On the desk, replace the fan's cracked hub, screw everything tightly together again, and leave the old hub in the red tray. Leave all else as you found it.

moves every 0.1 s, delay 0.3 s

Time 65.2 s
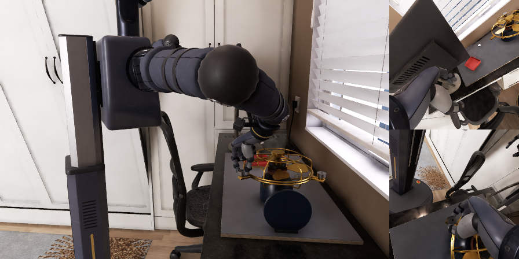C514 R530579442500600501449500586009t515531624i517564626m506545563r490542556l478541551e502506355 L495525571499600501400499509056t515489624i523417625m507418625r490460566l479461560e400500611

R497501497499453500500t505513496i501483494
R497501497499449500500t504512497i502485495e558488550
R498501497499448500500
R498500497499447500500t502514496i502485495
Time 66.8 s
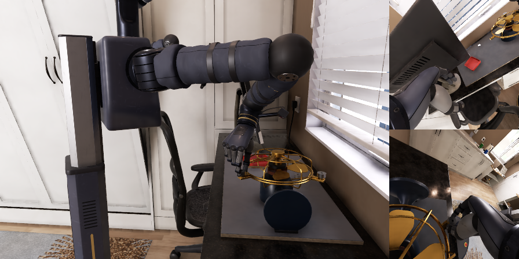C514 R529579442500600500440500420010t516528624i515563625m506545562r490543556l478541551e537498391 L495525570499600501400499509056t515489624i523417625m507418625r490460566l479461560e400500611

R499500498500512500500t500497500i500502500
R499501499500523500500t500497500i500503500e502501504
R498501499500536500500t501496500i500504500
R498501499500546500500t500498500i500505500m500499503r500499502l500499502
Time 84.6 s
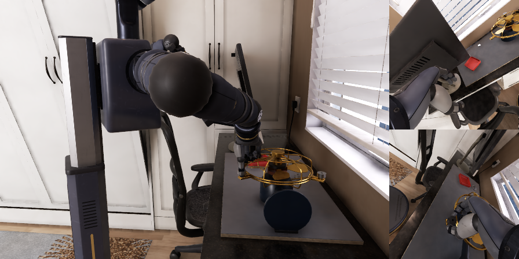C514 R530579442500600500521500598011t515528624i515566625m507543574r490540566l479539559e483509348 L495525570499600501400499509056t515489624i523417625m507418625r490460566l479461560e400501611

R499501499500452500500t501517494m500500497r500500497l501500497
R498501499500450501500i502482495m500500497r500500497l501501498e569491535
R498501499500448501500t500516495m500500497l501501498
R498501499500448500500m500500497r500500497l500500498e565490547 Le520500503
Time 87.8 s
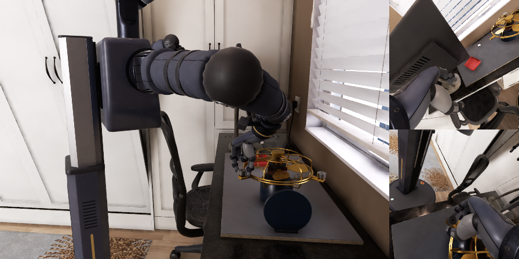C514 R530579442500600499452500588018t515524624i515570626m506544572r490540564l478539558e503507356 L495525570499600501400499509056t515489624i523417625m507418625r490460566l479461560e400501611

R497501499501531500500
R497501499501519500500
hold
hold
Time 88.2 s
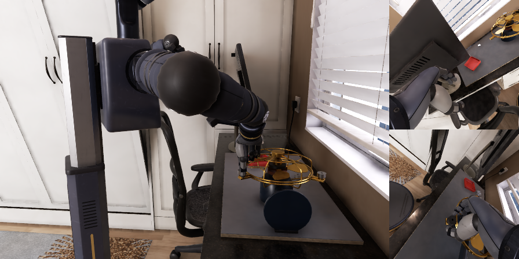C514 R530579442500600500515500599018t515524624i515570626m506543574r490540566l479539559e486509349 L495525570499600501400499509056t515489624i523417625m507418625r490460566l479461560e400501611

R499502499t500501500i500498500
Rt500504500i500494500
R498501499500499500500
Rt500504501i500494500
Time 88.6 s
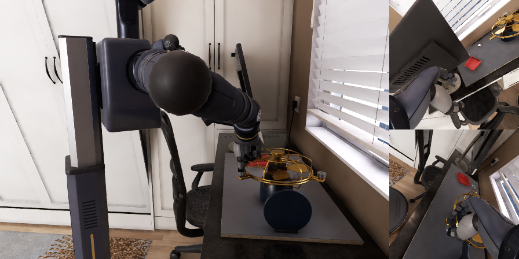C514 R530579442500600500526500597018t515524624i515570626m506543574r490540566l479539559e483509348 L495525570499600501400499509056t515489624i523417625m507418625r490460566l479461560e400501611

R498501498500499500500t500503500i500498499
R498501498500497500500t500501500
R498501498499488500500t500506498i501491498m500500499
R498501498500478500500t500514496i502483495m500500497r500500497l500500498
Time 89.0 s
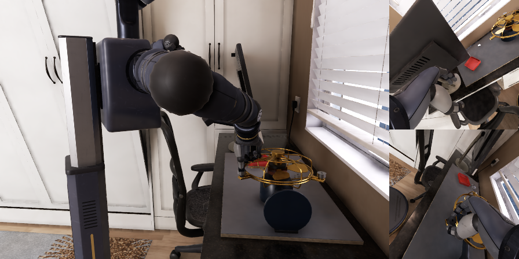C514 R530579442500600500525500597012t516527625i515565626m506543574r490540566l479539559e483509348 L495525570499600501400499509056t515489624i523417625m507418625r490460566l479461560e400501611

R498501499500466500500t501519494i504477493
R498501498500457500500m500500497r500500497l501500497
R498501498500452500500m500500497r500500497
R498501498500450500500m500500497l501501498e569492536 Le521500502
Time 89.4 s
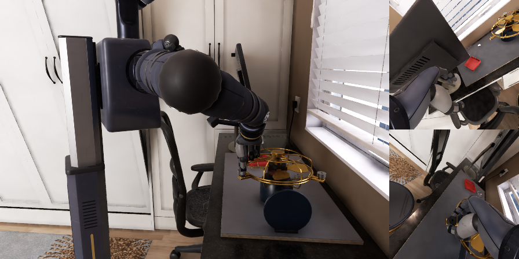C514 R530579442500600500501500600009t516530624i515564625m506544572r490540564l479539558e487508349 L495525570499600501400499509056t515489624i523417625m507418625r490460566l479461560e400501611

R498501498500448500500t501515495i502480493m500500497r500500497l500500498
R498501498499448500500t501514496i501483494m500500497l500500498
R498501498499448500500t501511497i501484495m500500497r499500497l500500498
R498501498499448500500t501510497i501486495m500500497l500501498e554492551
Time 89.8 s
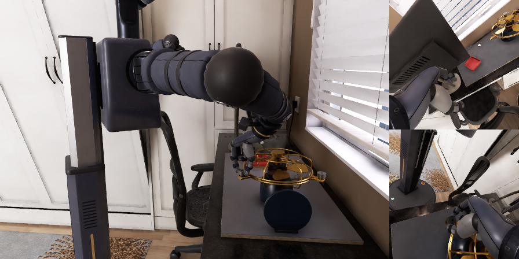C514 R530579442500600501427500568008t516530624i517563626m506544568r491540561l479540555e509506359 L495525570499600501400499509056t515489624i523417625m507418625r490460566l479461560e400501611

R498502498500449500500t500509498i501487496m500500497r500501498l500501498
R499501498500449500500t500509498i501488496e542493552
R499501498499449500500m500501498r500501499l500501499
R499501499499450499500t500510497r499501499l500501499
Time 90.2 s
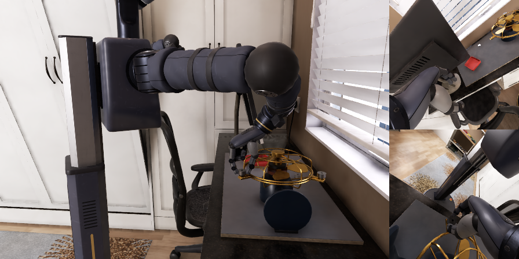C514 R530579442500600501400500496009t516530624i515563626m507544565r490540558l479540552e526503374 L495525570499600501400499509056t515489624i523417625m507418625r490460566l479461560e400501611

R499501499500458499500e523496539
R499501499500468500500t500511497i502486496r500501499
R499501499499482500500t500513496i503484495r500502499
Rt500515496i503483494
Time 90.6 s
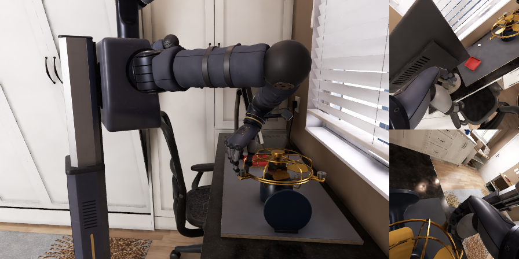C514 R530579442500600501428500431009t516530624i515563625m507545563r490542556l478541551e535501387 L495525571499600501400499509056t515489624i523417625m507418625r490460566l479461560e400501611

hold
R499501499500500500500t500514496
hold
Rt500512497i502487496
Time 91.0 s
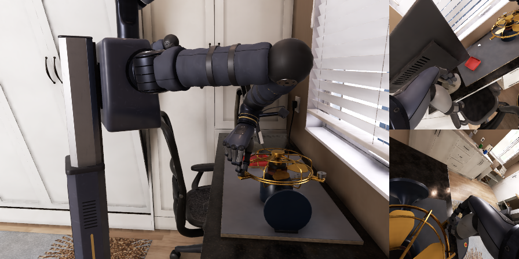C514 R530579442499600500440500420009t516530624i515563625m507545563r490543556l478541551e537500390 L495525570499600501400499509056t515489624i523417625m507418625r490460566l479461560e400501611

Rt500505499i501494499
R499501499500502499500t500499500i500501500
R499501499500510499500t500498500i500502500
R498501499500520500500t500497500i500502500
R498501499500533500500t500496500i500503500
R499501499500544500500t500496500i500505500m500499504r500498504l500500502e494503489
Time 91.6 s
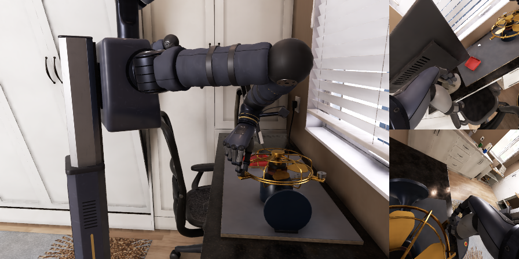C514 R530579442500600500437500422011t516528624i515565626m507545563r490543556l478541551e537500390 L495525570499600501400499509056t515489624i523417625m507418625r490460566l479461560e400501611

R499501498500550500500i500505499m500499506r500499503l500499503
R498501498500552500500i500502499m500500506r500498507l501498506
R498501498500552500500m500500506r500500504
R498501498500551500500m500500506r500500504l500500503
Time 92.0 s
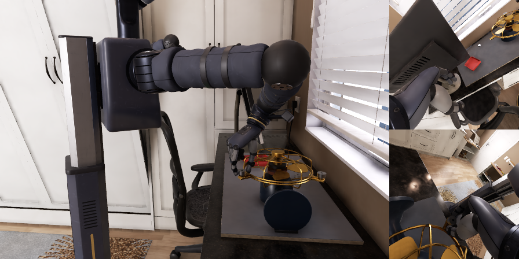C514 R530579442500600500403500476018t515524624i515570625m507544566r490542558l478541553e530502378 L495525570499600501400499509056t515489624i523417625m507418625r490460566l479461560e400501611

R498500498500551500500m500499504r500500502l500500502
R498500499500551500500m500500502r500500502
R497501499500551500500
R497501498500551499500r500499501l501500501
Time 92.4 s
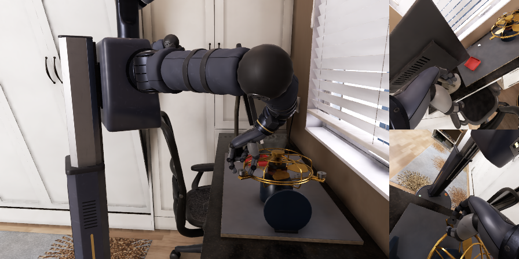C514 R530579442500600500410500543018t515523624i515570625m507544573r490542563l478540557e519505367 L495525570499600501400499509056t515489624i523417625m507418625r490460566l479461560e400501611

R498501498500549499500r500499501
R498500499501546500500e485504494
R497500500501541500500
R497501500500533500500r500500501e503504501 Le521501504
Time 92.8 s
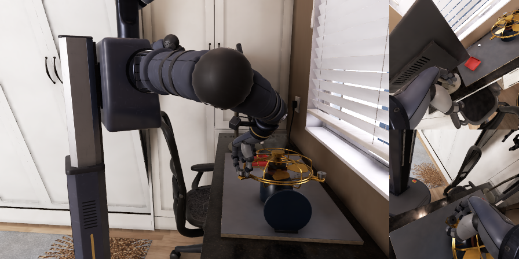C514 R530579442500600499467501594018t515523624i515570625m507543574r490541565l479539559e499507354 L495525570499600501400499509056t515489624i523417625m507418625r490460566l479461560e400501611

R498501499500521500500
R499501499500509500500
hold
hold
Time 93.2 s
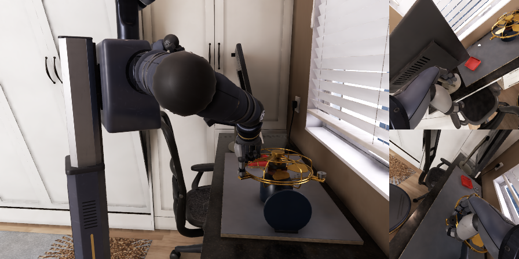C514 R530579442500600500524500597018t515523624i515570625m507543574r490540566l479539559e483509348 L495525570499600501400499509056t515489624i523417625m507418625r490460566l479461560e400502611

hold
R497500498t500504500i500497500
hold
R497501498500499500500t500504500
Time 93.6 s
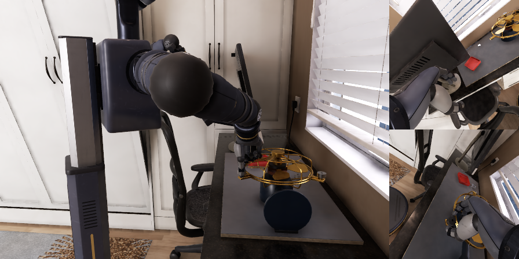C514 R530579442500600500526500597018t515523624i515570625m507543574r490540566l479540559e483509348 L495525570499600501400499509056t515489624i523417625m507418625r490460566l479461560e400502611

R498501498t500504500i500497500
R498501498500499500500
R498501498500497500500t500503500i500497500
R498501498500488500500t500499500i500501500
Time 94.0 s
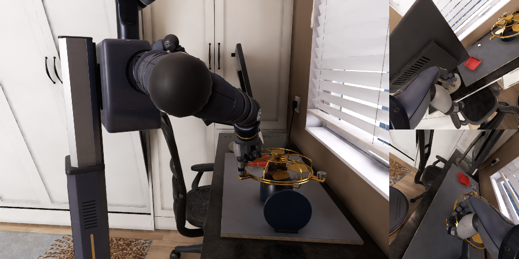C514 R530579442500600500525500597013t516527624i515568625m507543574r490540566l479540559e483509348 L495525570499600501400499509056t515489624i523417625m507418625r490460566l479461560e400502611

R498501499500478500500t500506498i501494498r500500499
R498502499500466500500t500513496i502486496m500500497r500500497l500500497
R499501499500457500500t501516495i502484495
R499501499500452500500t500517495i502484495m500500497r500500497e567493528
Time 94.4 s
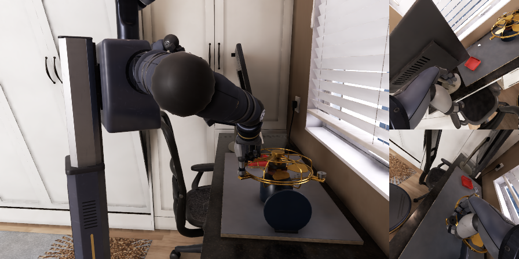C514 R530579442500600500507500600011t516529624i515567625m507544574r490540566l479540559e486509349 L495525570499600501400499509056t515489624i523417625m507418625r490460566l479461560e400502611

R499501499500450500500i502484495m500500497r500500497l501501498
R498501499500449500500i503483495m500500497l501501498e569489542 Le519499503
R498501499500448500500m500500497r500500497l500501498
R498500499499448500500
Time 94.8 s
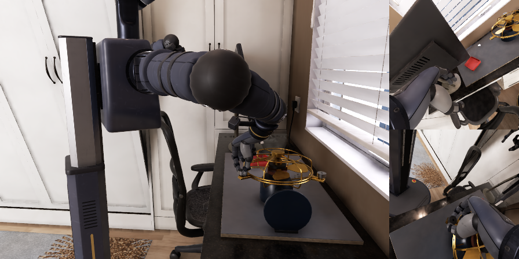C514 R530579442500600500442500581007t517532624i515565624m507544570r490540562l479540556e503507356 L495525570499600501400499509056t515489624i523417625m507418625r490460566l479461560e400501611

R497501499499448500500t499515495i502485495m500500497r500501497l500500498e555493552
R497501499499448500500t499512496i501488497m500500497l500501498
R497501499499449500500t499515495i502487496m500500497r500501498
R497501499499449500500t499514495m500501498r500501498l500501498e537496551
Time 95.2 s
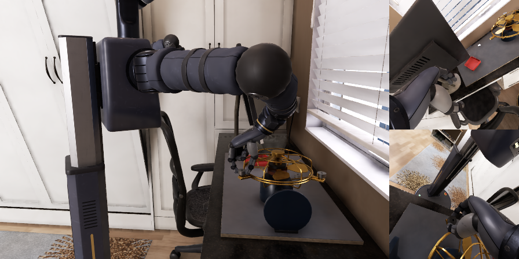C514 R530579442500600500403500526008t517531624i516564625m507544567r490540560l479541554e518505366 L495525570499600501400499509056t515489624i523417625m507418625r490460566l479461560e400501611

R497501499499449500500t499515495
R497501499499457500500t500518494i503486495m500501499r499501499e524496539
R497501498499468500500t500519494i503485495r499501499
R497501498500482500500
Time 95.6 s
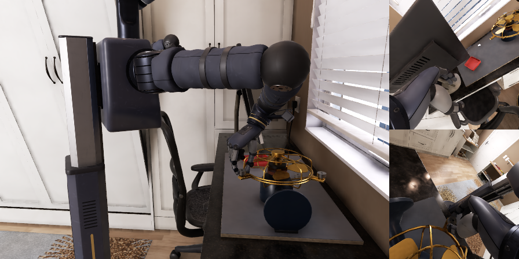C514 R530579442500600500418500442008t516530624i515564625m507545563r490542556l478542551e534502385 L495525570499600501400499509056t515489624i523417625m507418625r490460566l479461560e400501611

hold
hold
hold
Rt499516495i501487496
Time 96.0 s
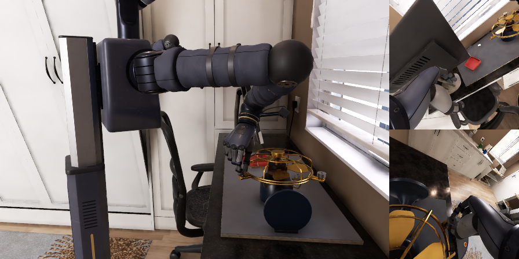C514 R530579442499600500440500420009t517530624i516563624m507545563r490543556l478542551e537501389 L495525571499600501400499509056t515489624i523417625m507418625r490460566l479461560e400501611

R497501498500503499500t500507498i501495498
R498501498500512499500t500499500i500501500
R498501498500523499500t500498500i500502500e501501501
R498501498500537500500t500497500i500503500
R498501498500547500500
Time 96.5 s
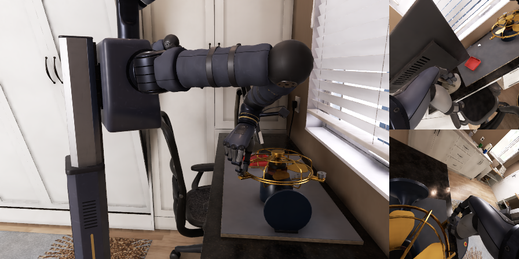C514 R530579442500600500438500422010t517530624i516564624m507545563r490543556l478542551e536501389 L495525571499600501400499509056t515489624i523417625m507418625r490460566l479461560e400501611

R498501498500551500500e489506484
R499501498500552500500t500497500m500499504r500500503l501498502
R499501498500552500500t499497500i499501500m500499505l501498503
R498501498500552500500i499502501m499500506r500499503l501498503e480503481
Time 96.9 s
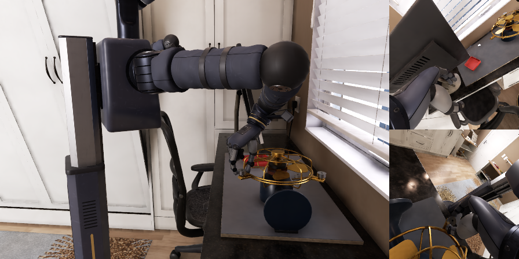C514 R529579442500600500405500470014t517526624i516567624m507545563r490543556l478542551e531503381 L495525570499600501400499509056t515489624i523417625m507418625r490460566l479461560e400501611

R498500498500551500500m499500506r500497504l500499505
R498500498500551499500m500499505r500498504
R497501498500551500500t499500500i500501500l500500503
R497501498500551500500m500500502r500500502l500500502
